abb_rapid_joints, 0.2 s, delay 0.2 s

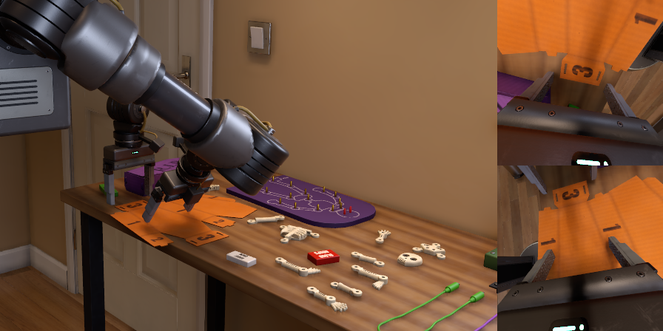R joints 52 13 -72 86 -62 -17 -132, 455 64 826, -6 59 -81, 100 10 0, 102. L joints 68 32 -92 106 -82 -22 -102, 441 211 824, 0 0 -100, -100 -10 0, 95. Torso joints 789. Base. Camera -293 -1142 1328, 60 75 -27, 79 -62 3
T_ROB_R: MoveAbsJ [51.6,12.5,-71.8,85.9,-61.9,-16.7,-132.5], vmax, fine, tool0;
T_ROB_R: g_MoveTo 102.0;
T_ROB_L: MoveAbsJ [67.9,32.2,-91.8,106.1,-81.5,-21.9,-101.8], vmax, fine, tool0;
T_ROB_L: g_MoveTo 95.0;
Set_torso [788.6];
Set_base [0.0,0.0,0.0];

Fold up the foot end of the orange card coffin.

T_ROB_R: MoveAbsJ [50.6,12.3,-72.5,84.0,-60.3,-16.5,-134.7], vmax, fine, tool0;
T_ROB_L: MoveAbsJ [68.1,31.7,-94.8,104.5,-78.3,-22.2,-103.2], vmax, fine, tool0;
Set_base [0.1,0.0,0.0];
